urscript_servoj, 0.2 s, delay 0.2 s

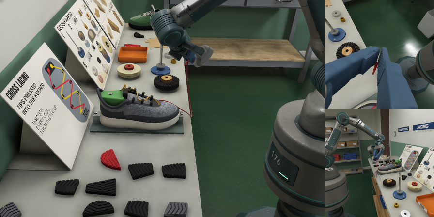R joints 18 25 102 -41 86 -29, 394 -291 1043, -58 -49 -65, -50 84 -20, 3. Torso joints 118. Base. Camera 849 650 1502, -29 -79 -54, -94 34 2
servoj([0.3214, 0.4323, 1.7726, -0.7118, 1.4976, -0.5036])
rq_move(245)
set_torso([0.118])
set_base([0.000, 0.000, 0.0000])

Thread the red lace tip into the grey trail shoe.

servoj([0.5540, 0.6046, 1.2091, -0.3101, 1.7744, -0.6762])
set_base([0.000, 0.000, -0.0001])
